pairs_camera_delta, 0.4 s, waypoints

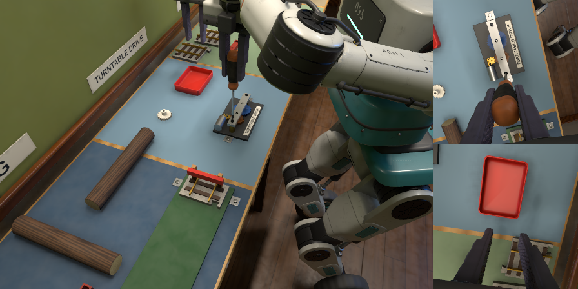R -66 -343 1039, 2 68 73, -93 -26 27, 40. L 40 -171 777, 2 68 74, 87 35 -35, 29. Base. Camera 1455, -2 -68 -73

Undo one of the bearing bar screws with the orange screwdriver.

R: position x=+0 y=+0 z=+0 rotation rx=-0.2 ry=-0.2 rz=-0.5 | L: position x=+0 y=+1 z=+1 rotation rx=+0.7 ry=+35.6 rz=+38.8 grip=-29 | base forward=-1 left=+0 turn_left=+0.0
